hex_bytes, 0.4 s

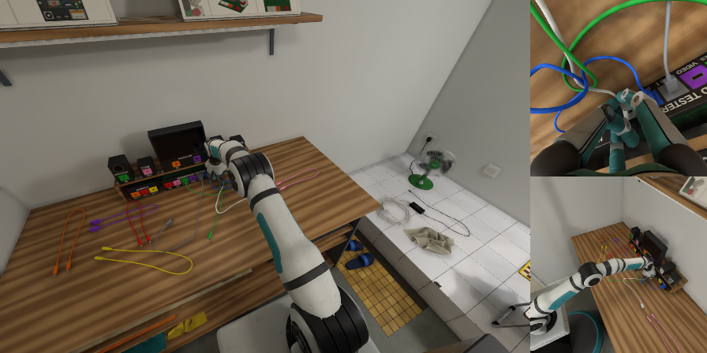R -253 742 802, -15 94 30, -42 -34 84, 27, tips 0 28 100, 9 -3 148, 14 12 151, -13 10 150, -7 -2 145. Base. Camera 783, 0 68 73, 100 0 0

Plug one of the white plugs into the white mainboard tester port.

7FC84580D800800800ECF8008008008008008008008008008008008007F27E3811800800800
